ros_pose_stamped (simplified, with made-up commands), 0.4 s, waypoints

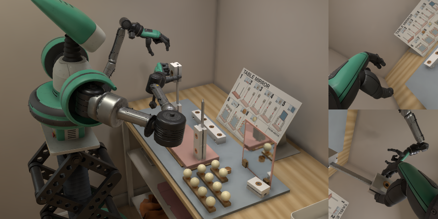R 472 23 336, 96 22 -19, -23 97 1, 44, tips 16 17 125, 23 76 125, 6 76 125, -10 43 56, -22 42 51. L 526 302 345, 35 1 -94, -89 33 -32, 64, tips 15 -7 124, 24 -86 125, 6 -87 125, -10 -40 66, -22 -39 59. Base. Camera -197 -1363 1026, 35 80 -49, 91 -42 -2
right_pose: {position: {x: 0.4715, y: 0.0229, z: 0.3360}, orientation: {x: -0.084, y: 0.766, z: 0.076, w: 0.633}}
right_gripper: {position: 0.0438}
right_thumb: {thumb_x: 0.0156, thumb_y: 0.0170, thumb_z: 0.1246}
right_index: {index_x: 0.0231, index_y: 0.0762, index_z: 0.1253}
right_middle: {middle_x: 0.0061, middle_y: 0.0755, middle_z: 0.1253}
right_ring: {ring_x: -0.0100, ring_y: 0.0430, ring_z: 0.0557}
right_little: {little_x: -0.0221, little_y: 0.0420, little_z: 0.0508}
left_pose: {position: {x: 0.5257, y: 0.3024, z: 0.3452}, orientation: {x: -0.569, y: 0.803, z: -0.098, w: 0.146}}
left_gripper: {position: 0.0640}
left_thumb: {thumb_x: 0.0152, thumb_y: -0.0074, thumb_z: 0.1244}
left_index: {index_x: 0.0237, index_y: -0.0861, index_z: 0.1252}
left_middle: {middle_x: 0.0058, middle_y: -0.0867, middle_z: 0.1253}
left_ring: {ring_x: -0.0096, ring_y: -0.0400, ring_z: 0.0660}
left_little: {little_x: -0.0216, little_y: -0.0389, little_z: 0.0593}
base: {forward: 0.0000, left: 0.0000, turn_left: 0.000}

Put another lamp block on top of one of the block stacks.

right_pose: {position: {x: 0.4721, y: 0.0228, z: 0.3262}, orientation: {x: -0.085, y: 0.765, z: 0.076, w: 0.633}}
right_gripper: {position: 0.0293}
right_thumb: {thumb_x: 0.0155, thumb_y: 0.0420, thumb_z: 0.1186}
right_index: {index_x: 0.0225, index_y: 0.0633, index_z: 0.1232}
right_middle: {middle_x: 0.0058, middle_y: 0.0647, middle_z: 0.1227}
right_ring: {ring_x: -0.0102, ring_y: 0.0423, ring_z: 0.0562}
right_little: {little_x: -0.0216, little_y: 0.0415, little_z: 0.0509}
left_gripper: {position: 0.0641}
left_thumb: {thumb_x: 0.0153, thumb_y: -0.0075, thumb_z: 0.1244}
left_index: {index_x: 0.0236, index_y: -0.0865, index_z: 0.1252}
left_middle: {middle_x: 0.0058, middle_y: -0.0868, middle_z: 0.1253}
left_ring: {ring_x: -0.0097, ring_y: -0.0403, ring_z: 0.0659}
left_little: {little_x: -0.0214, little_y: -0.0388, little_z: 0.0591}
base: {forward: 0.0000, left: -0.0001, turn_left: 0.000}
